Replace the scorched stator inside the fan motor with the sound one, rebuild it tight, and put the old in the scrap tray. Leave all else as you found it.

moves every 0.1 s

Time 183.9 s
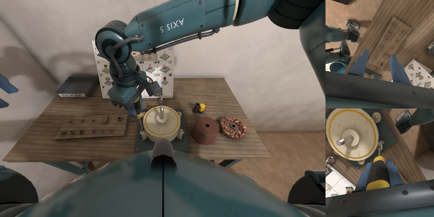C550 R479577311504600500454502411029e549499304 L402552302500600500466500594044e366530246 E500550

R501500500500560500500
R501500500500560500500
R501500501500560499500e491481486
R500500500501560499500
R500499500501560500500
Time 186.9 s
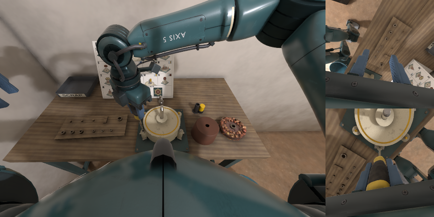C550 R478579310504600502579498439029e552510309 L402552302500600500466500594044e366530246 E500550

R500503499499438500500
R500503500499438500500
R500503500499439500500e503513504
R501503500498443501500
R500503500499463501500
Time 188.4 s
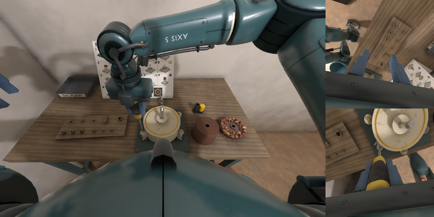C550 R479578310503600501599497490029e553512310 L402552302500600500466500594044e366530246 E500550

R499500501500560500500
R500499501500560499500e496485494
R500500500500560499500
R500500500501560499500
R500500500501560500500
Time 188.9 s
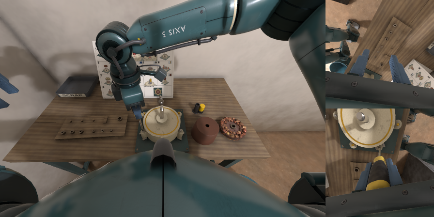C550 R479578310504600501527500404029e551505308 L402552302500600500466500594044e366530246 E500550

R500499501501560500500
R500500501500560500500e495483491
R500500501500560499500
R500499500500560499500
R501499500501560500500
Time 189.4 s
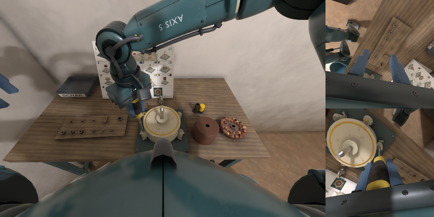C550 R479578311504600500428503431029e548497303 L402552302500600500466500594044e366530246 E500550

R501500500501560500500
R501500500500560499500
R500500500500560499500e489481484
R500500500500560500500
R501500499501560500500
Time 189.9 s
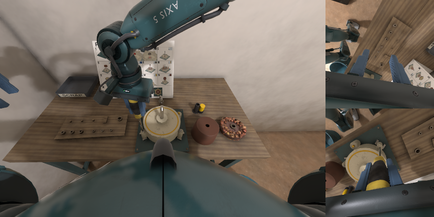C550 R479578311503600500405503532029e544488296 L402552302500600500466500594044e366530246 E500550

R501499500500560499500
R500500500500556499500
R500502500500536500500
R500504500
R501504500
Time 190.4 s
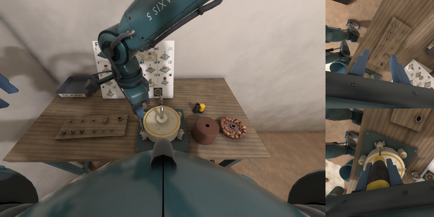C550 R480578311503600500444502583029e539483290 L402552302500600500466500594044e366530246 E500550

R500505500500496500500e503506507
R500504500500476500500e511513516
R500504500499454500500
R500504500499442501500
R500503500499439501500
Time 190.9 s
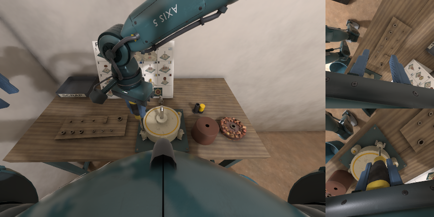C550 R479579311504600501405503532029e543489296 L402552302500600500466500594044e366530246 E500550

R499503500499439501500
R499503500499439500500
R500503500499439500500
R500503500499438501500
R500503500499438501500e507517511
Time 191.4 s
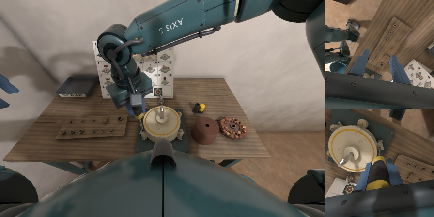C550 R479579311504600501420504440029e548498304 L402552302501600500466500594044e366530246 E500550

R500503499499439501500
R500503499499439500500
R500503499499439500500
R500503499499439500500
R501503500499439501500e505514506
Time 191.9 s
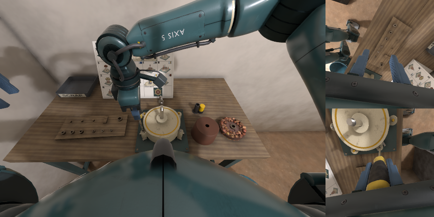C550 R478579310504600502527501404029e551506308 L402552302500600500466500594044e366530246 E500550

R501503500498439501500
R500503500499439500500
R500503499499439500500
R500503499499439501500
R501503500499439501500e504512504
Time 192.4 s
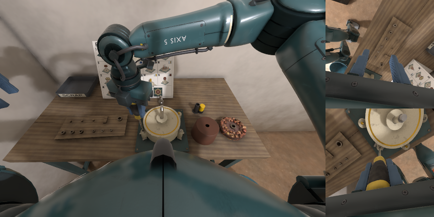C550 R478578310503600502595497468029e552513311 L402552302501600500466500594044e366530246 E500550

R501503500499438501500
R500503500499438500500
R500503500499443500500
R500503500499463500500
R500503500499485501500
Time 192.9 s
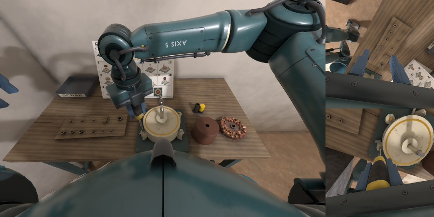C550 R479578310503600501580497560029e553518312 L402552302500600500466500594044e366530246 E500550

hold
hold
R500500500
R500496500499503500500
R500496500499523500500
R500497499500546500500e499489497
